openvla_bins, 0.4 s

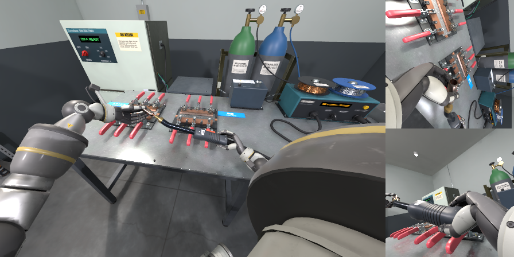R 116 49 577, -93 -4 36, 12 -97 21, 34, tips 13 15 104, 16 64 105, 2 60 105, -12 58 103, -23 57 92. L -196 -78 522, 94 -21 26, 22 -19 -96, 14, tips 14 -24 104, 20 -50 105, 4 -52 105, -10 -47 102, -23 -48 92. Head -36 40. Camera 541, 0 -77 -64

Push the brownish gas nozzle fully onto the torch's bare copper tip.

128 128 128 128 128 128 61 128 128 128 128 128 128 128 128 128 128 126 127 128 128 128 131 127 129 129 129 127 0 128 128 128 128 128 128 128 128 128 128 128 128 128 128 128 128 128
